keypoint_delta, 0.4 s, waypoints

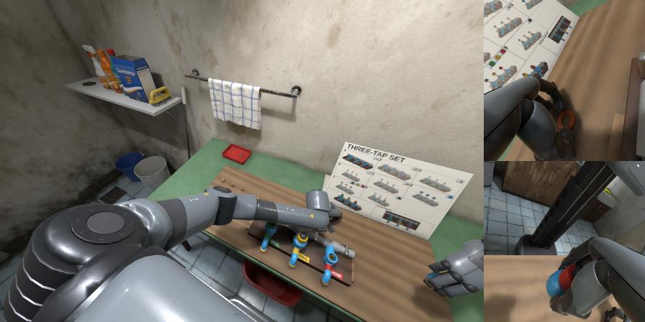R 528 524 85, 1 100 2, -93 1 -36, 36, tips 17 20 124, 26 73 125, 6 71 124, -14 43 56. L 371 690 328, 1 100 0, -94 1 -33, 12, tips 17 -26 107, 26 -67 108, 6 -44 67, -13 -41 60. Base. Camera 703, 0 69 72, 100 0 0

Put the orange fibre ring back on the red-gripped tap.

R501500501485500494513500504t502520496i499488498m500493498r500500500 L500470501503499500495499497t500497499i500502500m500499500r500500500 B500500500
